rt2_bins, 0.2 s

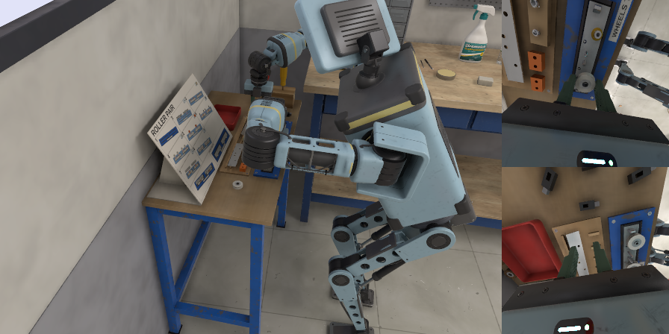R 527 -299 71, 1 1 -100, -100 -1 -1, 29. L 421 -4 46, 0 0 -100, -100 0 0, 35. Base. Camera 243 1217 951, 16 -78 -61, -98 -21 1

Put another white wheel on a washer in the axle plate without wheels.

0 128 128 128 128 128 128 187 128 128 125 128 128 128 179 128 128 128
